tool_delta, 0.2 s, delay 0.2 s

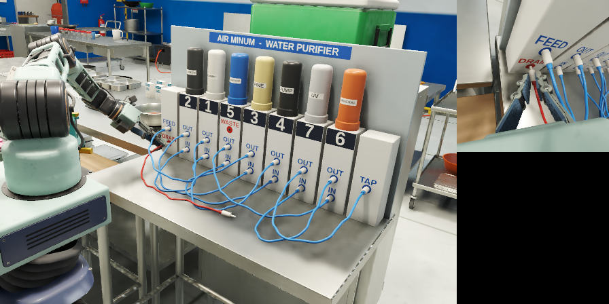R -234 505 1384, 76 62 19, 63 -62 -48, 13. Base. Camera 563, 2 36 93, 100 -5 0

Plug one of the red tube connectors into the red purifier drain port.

R507502506500501500487 B500500500
